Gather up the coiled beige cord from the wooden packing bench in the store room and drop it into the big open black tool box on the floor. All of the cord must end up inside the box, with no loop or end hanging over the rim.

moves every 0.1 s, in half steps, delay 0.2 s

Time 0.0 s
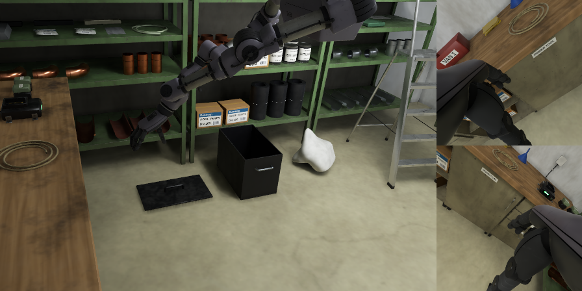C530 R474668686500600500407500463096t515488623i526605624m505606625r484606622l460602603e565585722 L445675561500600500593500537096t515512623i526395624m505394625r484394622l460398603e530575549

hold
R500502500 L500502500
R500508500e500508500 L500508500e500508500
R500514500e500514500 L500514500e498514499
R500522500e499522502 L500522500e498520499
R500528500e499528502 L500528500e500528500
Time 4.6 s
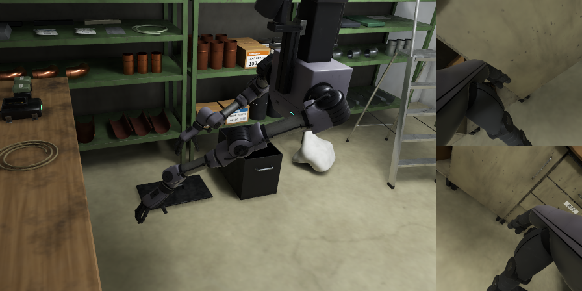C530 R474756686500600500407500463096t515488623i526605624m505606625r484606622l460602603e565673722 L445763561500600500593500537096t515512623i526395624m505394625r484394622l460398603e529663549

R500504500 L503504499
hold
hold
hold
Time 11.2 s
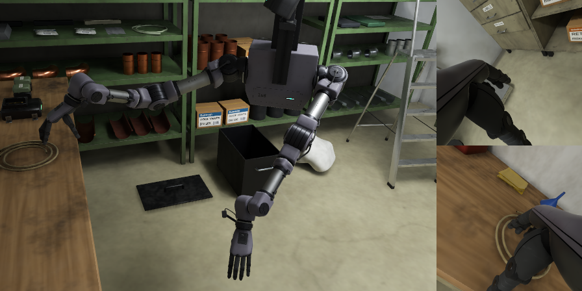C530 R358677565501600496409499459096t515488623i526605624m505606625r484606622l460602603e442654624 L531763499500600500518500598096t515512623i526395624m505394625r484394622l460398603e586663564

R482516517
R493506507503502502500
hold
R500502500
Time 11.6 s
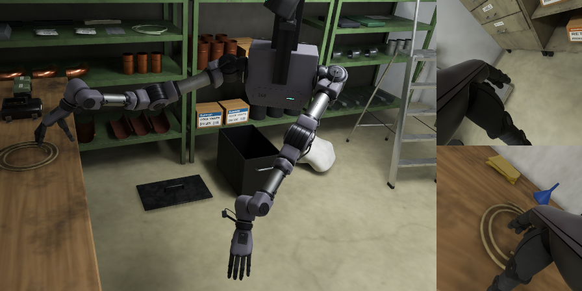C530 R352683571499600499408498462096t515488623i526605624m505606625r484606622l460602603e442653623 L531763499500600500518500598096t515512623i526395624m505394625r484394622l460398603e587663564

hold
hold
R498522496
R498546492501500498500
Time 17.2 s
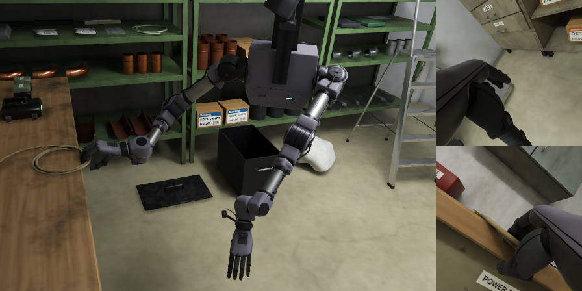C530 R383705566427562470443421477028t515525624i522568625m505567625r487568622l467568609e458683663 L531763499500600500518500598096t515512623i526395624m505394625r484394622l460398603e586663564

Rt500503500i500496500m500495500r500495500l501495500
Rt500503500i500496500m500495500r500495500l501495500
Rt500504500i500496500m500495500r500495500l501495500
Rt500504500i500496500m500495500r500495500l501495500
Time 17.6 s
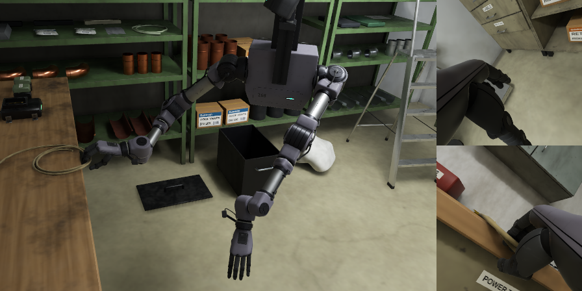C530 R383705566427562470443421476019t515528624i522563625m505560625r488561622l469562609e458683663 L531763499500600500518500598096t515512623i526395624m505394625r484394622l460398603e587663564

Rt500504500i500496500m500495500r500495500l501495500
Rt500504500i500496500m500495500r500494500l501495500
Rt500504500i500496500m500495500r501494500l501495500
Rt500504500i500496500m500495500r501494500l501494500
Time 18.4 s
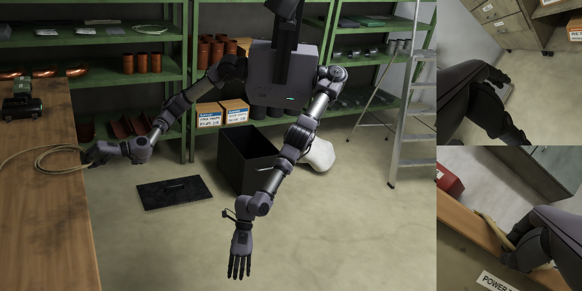C530 R383705566427562470443421476000t515537624i521554625m505548626r489548622l471550610e458683663 L531763499500600500518500598096t515512623i526395624m505394625r484394622l460398603e587663564

Rt500506500
Rt500507499
Rt501512496i499492497m500497498
Rt503526489i499484494m500493496
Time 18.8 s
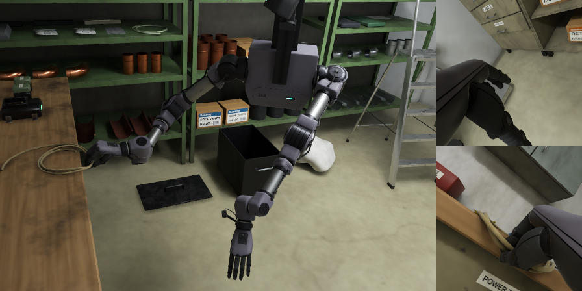C530 R383705566427562470443421476000t515538626i521552626m505547626r489548622l472548610e458683663 L531763499500600500518500598096t515512623i526395624m505394625r484394622l460398603e587663564

R500498500t505537480i498477489m500490494
R498486499501500503500t505537479i498477489m500490494
R496472495502500504500
R495454492502502504500
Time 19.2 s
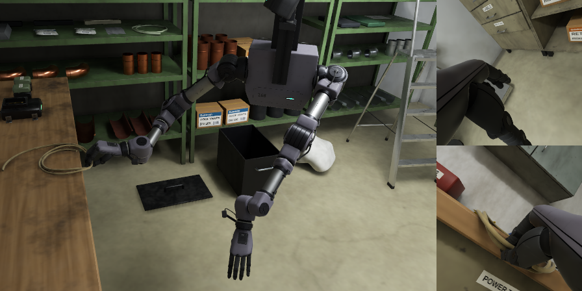C530 R383705566427562470443421476000t515543624i521550625m505545624r489547622l472548610e457682663 L531763499500600500518500598096t515512623i526395624m505394625r484394622l460398603e587663564

R495440490504502505500
R498424485504500505500
R501416479504500505500
R510406473505498503500
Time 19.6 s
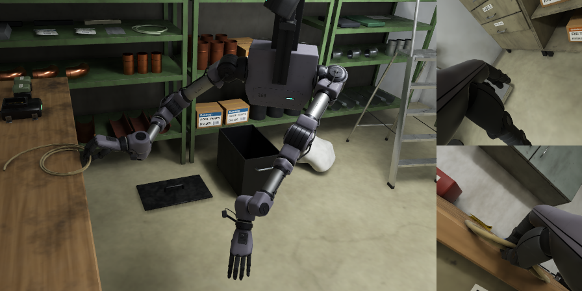C530 R382694565425560472445420475000t515543624i521550626m505545624r489547622l472548610e453677663 L531763499500600500518500598096t515512623i526395624m505394625r484394622l460398603e587663564

R519400467506494502500
R526402462507490497500
R532406461508488495500
R542408460509484494500
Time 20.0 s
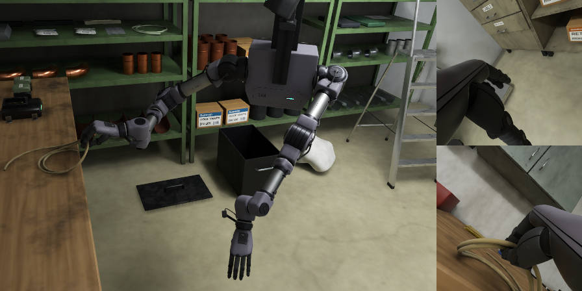C530 R384675559425560472447420470000t515543624i521550626m505545624r489547622l472548610e446668660 L531763499500600500518500598096t515512623i526395624m505394625r484394622l460398603e587663564

R549414460507480493500
R554420459508476491500
R563424457509472489500
R569428458509468489500
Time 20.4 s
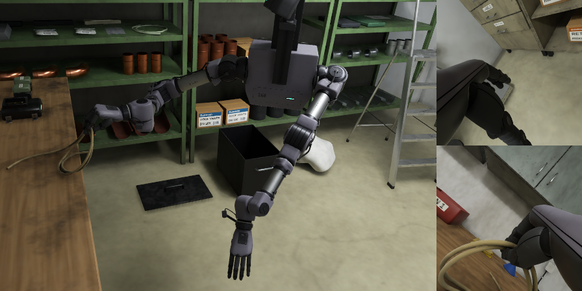C530 R394656550432565466448425459000t515543624i521550626m505545624r489547622l472548610e441659657 L531763499500600500518500598096t515512623i526395624m505394625r484394622l460398603e587663564

R571436462506468490500
R572442465506466490500
R572450468505464492500
R573450470504464493500
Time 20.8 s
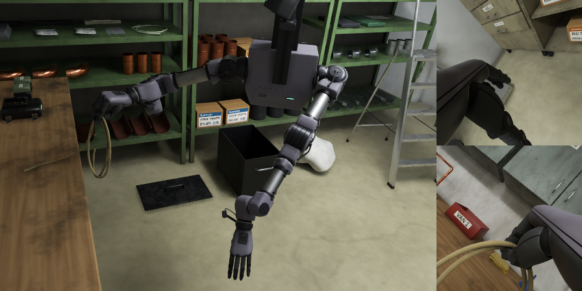C530 R409642541446572457454432444000t515543624i521550626m505545624r489547622l472548610e439655652 L531763499500600500518500598096t515512623i526395624m505394625r484394622l460398603e586663564

R568456474503464492500
R571460474501464491500
R564464477500464493500
R562468477498466492500
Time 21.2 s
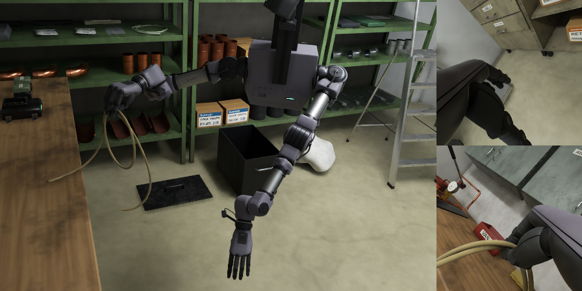C530 R424632535463576447467436431000t515543624i521550626m505545624r489547622l472548610e438653647 L531763499500600500518500598096t515512623i526395624m505394625r484394622l460398603e587663564

R551472480497472493500
R544478483497476493500
R536482487498480496500
R525486490498484496500
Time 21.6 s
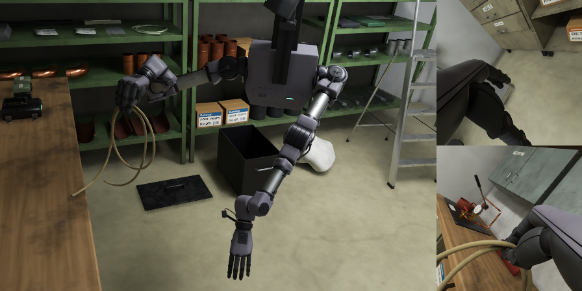C530 R437626530480577439480436426000t515543624i521550626m505545624r489547622l472548610e440656640 L531763499500600500518500598096t515512623i526395624m505394625r484394622l460398603e586663564

R519488493498488496500
hold
R504498498500498500500
hold
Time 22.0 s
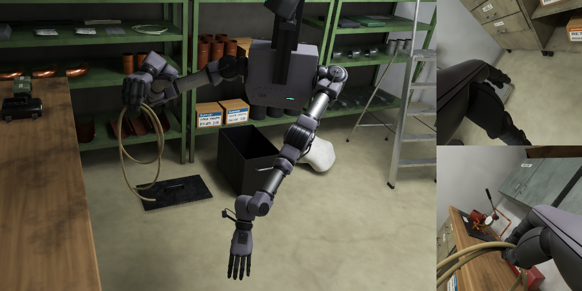C530 R443623528489577437486436425000t515543624i521550626m505545624r489547622l472548610e440656638 L531763499500600500518500598096t515512623i526395624m505394625r484394622l460398603e586663564

hold
hold
hold
hold
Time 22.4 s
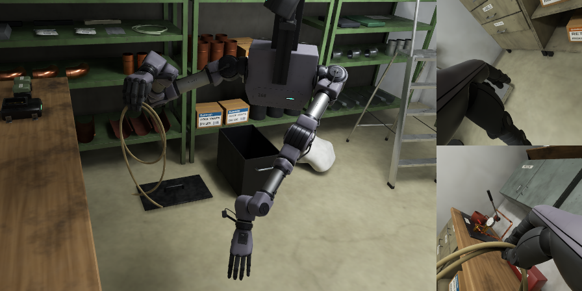C530 R443623528489577437487436424000t515543624i521550626m505545624r489547622l472548610e441657637 L531763499500600500518500598096t515512623i526395624m505394625r484394622l460398603e587663564

hold
hold
hold
hold
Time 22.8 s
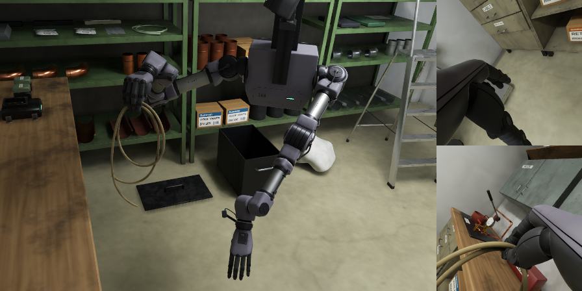C530 R443623528489577437487436424000t515543624i521550626m505545624r489547622l472548610e441657637 L531763499500600500518500598096t515512623i526395624m505394625r484394622l460398603e587663564

hold
hold
hold
hold
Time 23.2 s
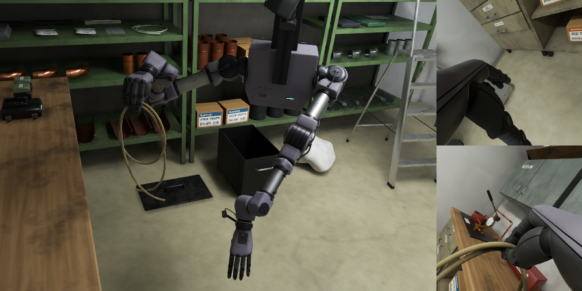C530 R443623528489577437487436424000t515543624i521550626m505545624r489547622l472548610e441657637 L531763499500600500518500598096t515512623i526395624m505394625r484394622l460398603e587663564

hold
hold
hold
hold
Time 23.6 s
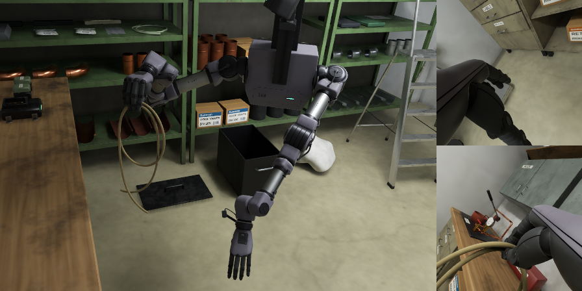C530 R443623528489577437487436424000t515543624i521550626m505545624r489547622l472548610e441657637 L531763499500600500518500598096t515512623i526395624m505394625r484394622l460398603e587663564

hold
hold
hold
hold
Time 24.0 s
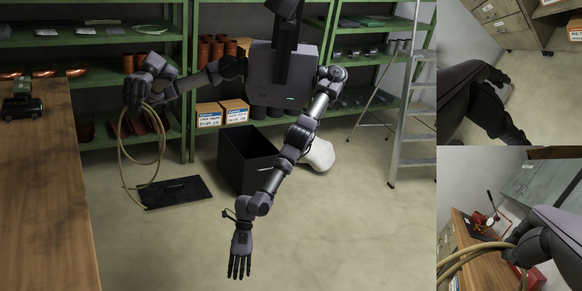C530 R443623528489577437487436424000t515543624i521550626m505545624r489547622l472548610e441657637 L531763499500600500518500598096t515512623i526395624m505394625r484394622l460398603e587663564

hold
hold
hold
hold
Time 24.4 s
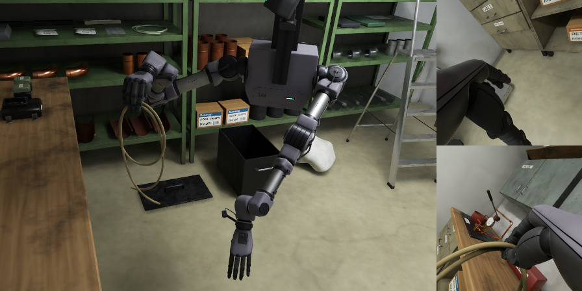C530 R443623528489577437487436424000t515543624i521550626m505545624r489547622l472548610e441657637 L531763499500600500518500598096t515512623i526395624m505394625r484394622l460398603e587663564

hold
hold
hold
hold
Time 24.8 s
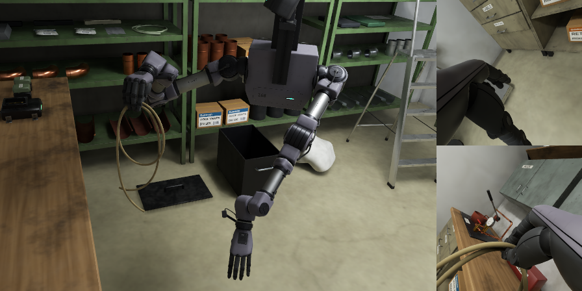C530 R443623528489577437487436424000t515543624i521550626m505545624r489547622l472548610e441657637 L531763499500600500518500598096t515512623i526395624m505394625r484394622l460398603e587663564

hold
hold
hold
hold
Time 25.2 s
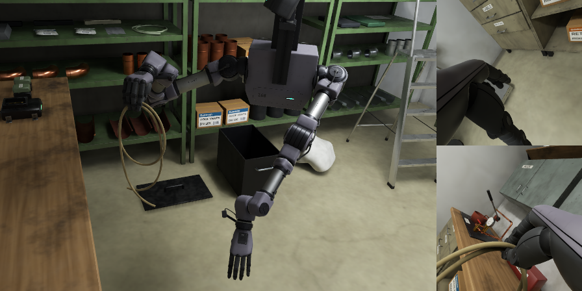C530 R443623528489577437487436424000t515543624i521550626m505545624r489547622l472548610e441657637 L531763499500600500518500598096t515512623i526395624m505394625r484394622l460398603e587663564

hold
hold
hold
hold
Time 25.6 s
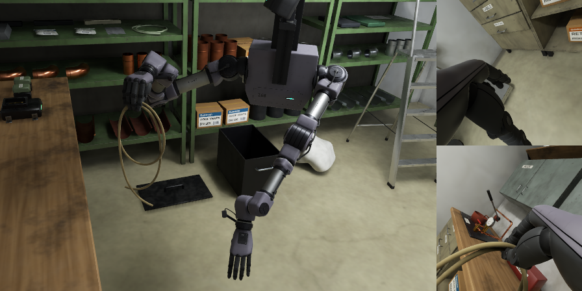C530 R443623528489577437487436424000t515543624i521550626m505545624r489547622l472548610e441657637 L531763499500600500518500598096t515512623i526395624m505394625r484394622l460398603e587663564

hold
hold
hold
hold
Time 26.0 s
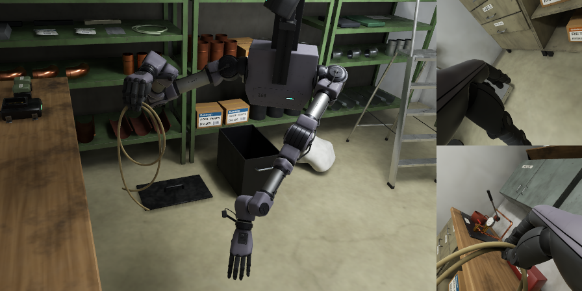C530 R443623528489577437487436424000t515543624i521550626m505545624r489547622l472548610e441657637 L531763499500600500518500598096t515512623i526395624m505394625r484394622l460398603e587663564

hold
hold
hold
hold
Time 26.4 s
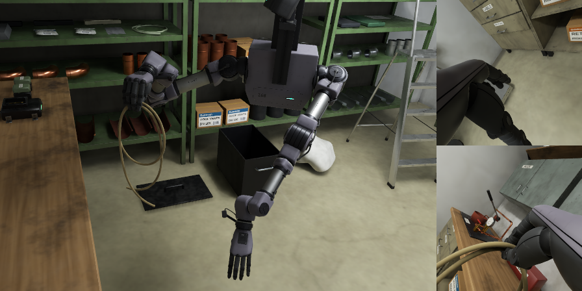C530 R443623528489577437487436424000t515543624i521550626m505545624r489547622l472548610e441657637 L531763499500600500518500598096t515512623i526395624m505394625r484394622l460398603e587663564

hold
hold
hold
hold
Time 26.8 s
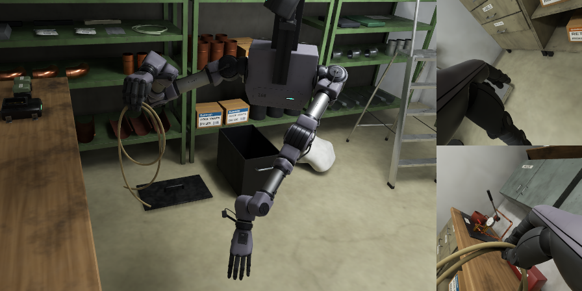C530 R443623528489577437487436424000t515543624i521550626m505545624r489547622l472548610e441657637 L531763499500600500518500598096t515512623i526395624m505394625r484394622l460398603e587663564

hold
hold
hold
hold
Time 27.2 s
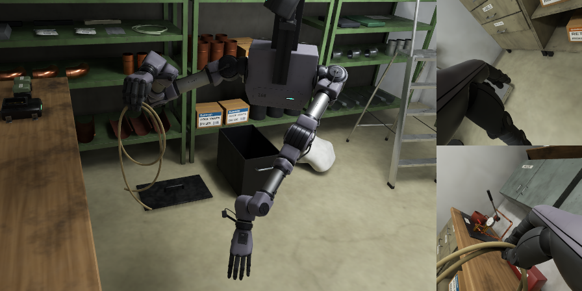C530 R443623528489577437487436424000t515543624i521550626m505545624r489547622l472548610e441657637 L531763499500600500518500598096t515512623i526395624m505394625r484394622l460398603e587663564

hold
hold
hold
hold
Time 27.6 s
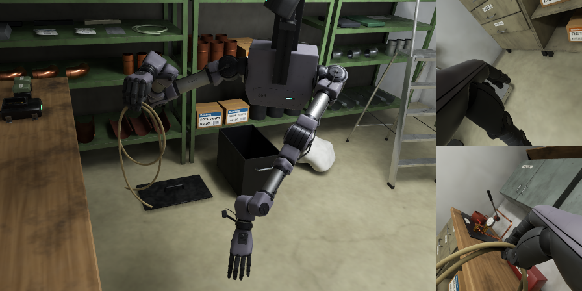C530 R443623528489577437487436424000t515543624i521550626m505545624r489547622l472548610e441657637 L531763499500600500518500598096t515512623i526395624m505394625r484394622l460398603e587663564

hold
B498500498
B494500495
B488501490
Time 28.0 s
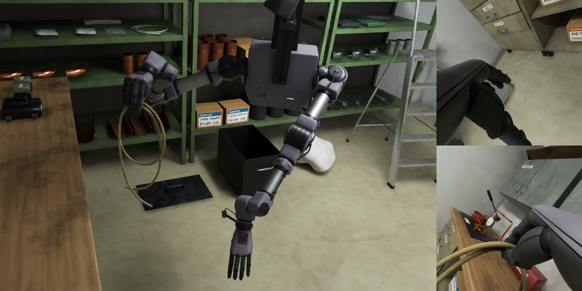C530 R443623528489577437487436424000t515543624i521550626m505545624r489547622l472548610e441657638 L531763499500600500518500598096t515512623i526395624m505394625r484394622l460398603e586663565

B482502485
B477502480
B471502475
B465503470
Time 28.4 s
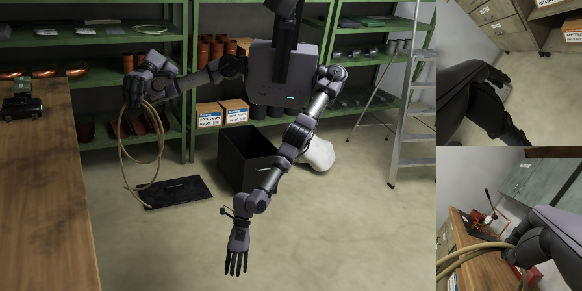C530 R441623538487577437484436425000t515543624i521550626m505545624r489547622l472548610e442657650 L528763506500600500521500598096t515512623i526395624m505394625r484394622l460398603e585663571

B461504466
B457504462
B451505458
B446505454
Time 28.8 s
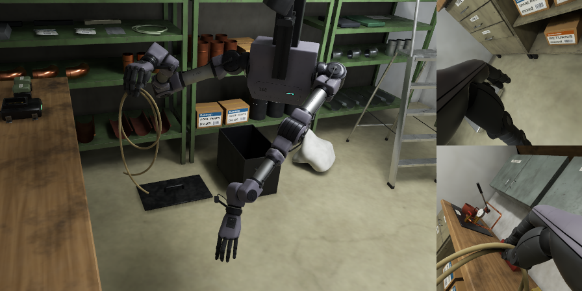C530 R435623565481577439477436427000t515543624i521550626m505545624r489547622l472548610e448657678 L519763526500600500530500595096t515512623i526395624m505394625r484394622l460398603e582663586

B443506451
B439507447
B436508444
B433508442
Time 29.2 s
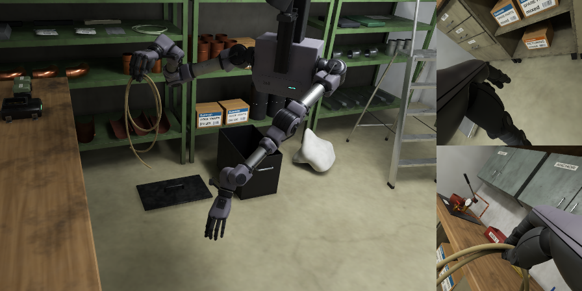C530 R432623607473577442468436431000t515543624i521550626m505545624r489547622l472548610e461657719 L510763557500600500543500590096t515512623i526395624m505394625r484394622l460398603e580663609

B431508440
B429508438
B428508437
B425509435
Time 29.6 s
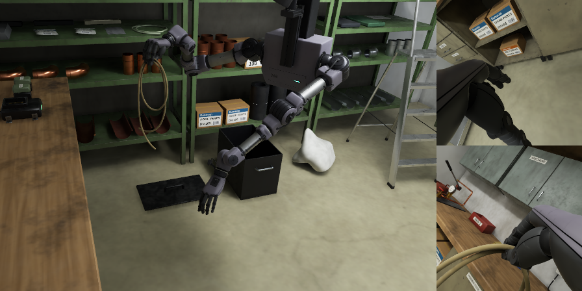C530 R437623661463577447456436437000t515543624i521550626m505545624r489547622l472548610e484657766 L504763597500600500558500581096t515512623i526395624m505394625r484394622l460398603e583664636

B425509435
B425509435
B424509434
B424509434
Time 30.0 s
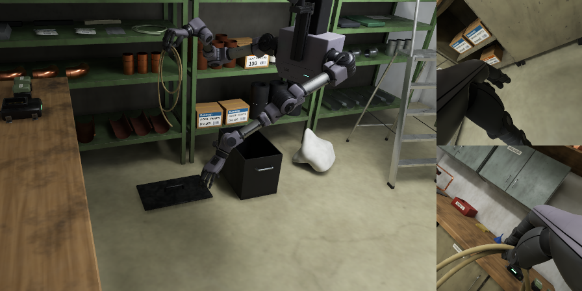C530 R452623717454577455445436447000t515543624i521550626m505545624r489547622l472548610e519657812 L507764642500600500572500569096t515512623i526395624m505394625r484394622l460398603e591664666

B425509435
B427509436
B429509438
B430509439
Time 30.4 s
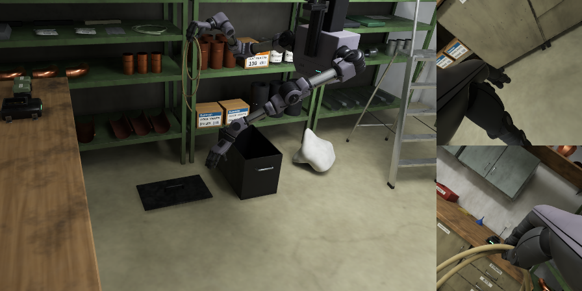C530 R478623770446577465436436458000t515543624i521550626m505545624r489547622l472548610e562657850 L517763686500600500584500554096t515512623i526395624m505394625r484394622l460398603e604664693

B433508442
B437507446
B441506449
B444506451
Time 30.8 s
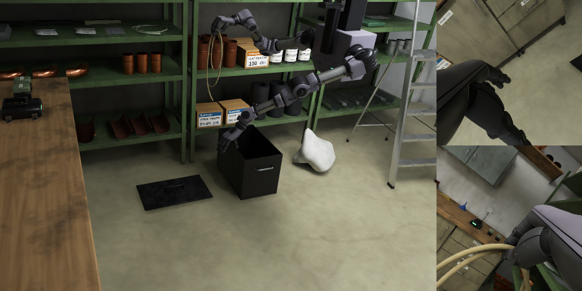C530 R511623813441577475429436470000t515543624i521550626m505545624r489547622l472548610e606657877 L535764723500600500592500538096t515512623i526395624m505394625r484394622l460398603e621664714

R500500500 B448505454
B452505458
B457504463
B461504466
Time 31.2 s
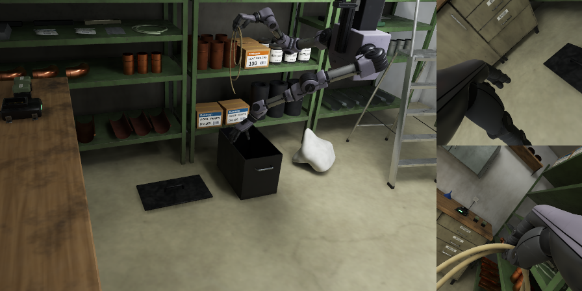C530 R542623843438577484426436480000t515543624i521550626m505545624r489547622l472548610e644657892 L553763751500600500597500525096t515512623i526395624m505394625r484394622l460398603e636664729

B467503471
B472502476
B477501481
B483501485
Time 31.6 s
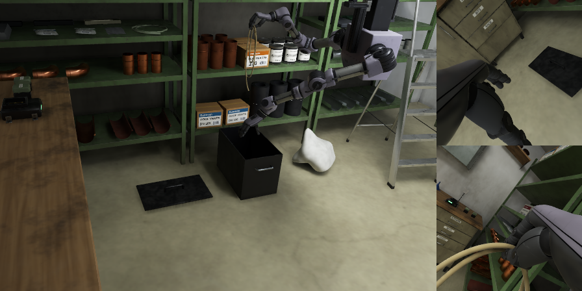C530 R565623860437577490424436488000t515543624i521550626m505545624r489547622l472548610e669657899 L567764767500600500599500516096t515512623i526395624m505394625r484394622l460398603e647663738

B489501490
B495501495
hold
hold
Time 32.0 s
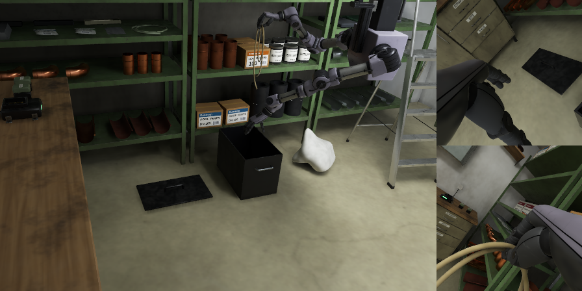C530 R575623867436577492424436491000t515543624i521550626m505545624r489547622l472548610e679657901 L573763774500600500599500512096t515512623i526395624m505394625r484394622l460398603e651663740

hold
hold
hold
hold
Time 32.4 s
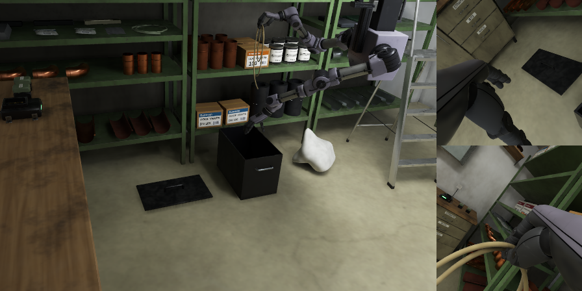C530 R574623867436577492424436491000t515543624i521550626m505545624r489547622l472548610e678657901 L573763774500600500599500512096t515512623i526395624m505394625r484394622l460398603e651663740

hold
hold
hold
hold
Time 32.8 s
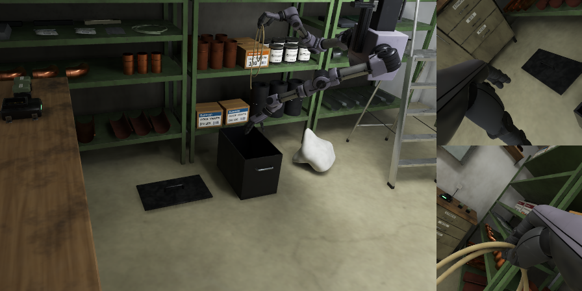C530 R575623867436577492424436491000t515543624i521550626m505545624r489547622l472548610e679657901 L573763774500600500599500512096t515512623i526395624m505394625r484394622l460398603e651663740

hold
hold
hold
hold
